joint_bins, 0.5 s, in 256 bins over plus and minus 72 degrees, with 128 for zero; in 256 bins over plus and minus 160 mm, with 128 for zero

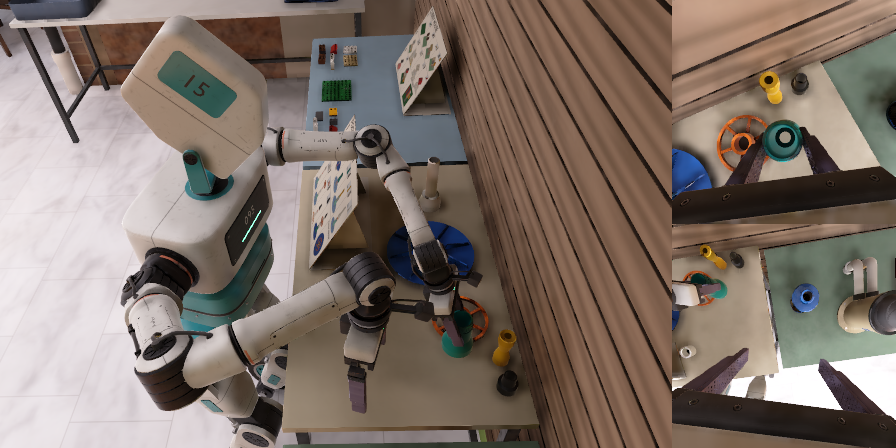R joints 127 42 -108 85 -63 100 -138, 480 -250 359, 0 0 -100, 0 -100 0, 128. L joints 99 9 -117 69 -91 59 -116, 627 49 112, 35 0 -94, 1 -100 1, 57. Torso joints 332. Base. Camera 605 -716 1212, -24 67 -71, 95 29 -5

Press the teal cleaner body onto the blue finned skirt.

128 128 128 128 128 128 128 255 141 153 122 158 123 137 162 95 128 128 128 128
